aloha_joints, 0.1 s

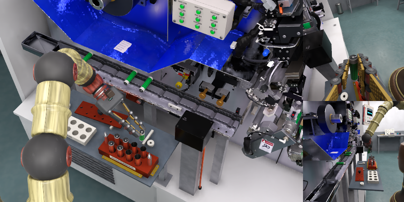R joints -47 37 27 80 -44 83 -18, 509 232 194, 15 -84 -51, -98 -8 -16, 19. Torso joints 260. Base. Camera -29 -457 1428, 42 47 -78, 73 -68 -2
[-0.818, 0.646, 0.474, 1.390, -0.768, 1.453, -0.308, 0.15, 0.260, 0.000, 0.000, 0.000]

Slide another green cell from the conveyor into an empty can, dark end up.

[-0.861, 0.721, 0.488, 1.384, -0.868, 1.511, -0.389, 0.00, 0.260, 0.000, 0.000, 0.000]
